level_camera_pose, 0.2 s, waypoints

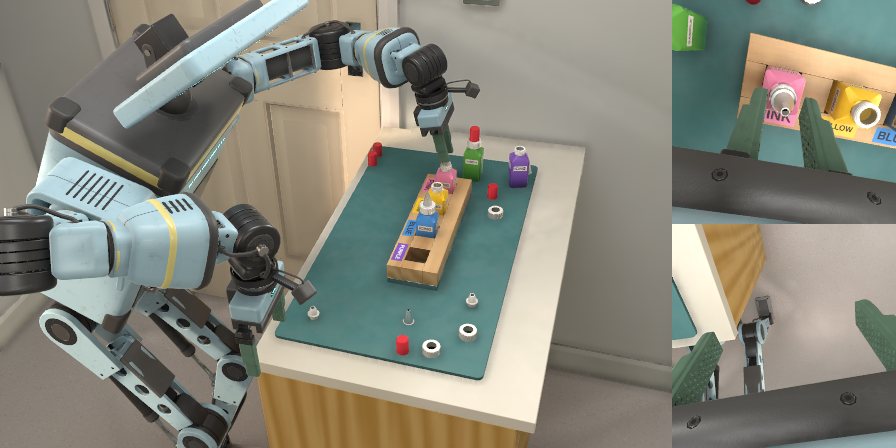R -164 880 873, 0 100 0, -27 0 -96, 110. L 182 927 1466, 22 97 -7, -33 0 -94, 28. Base. Camera 1074, -4 60 80, 100 6 0
R459720468500600500473500404110 L545732617522597493467500406028 B500500500

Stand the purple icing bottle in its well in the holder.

L546726616514599496467500406028
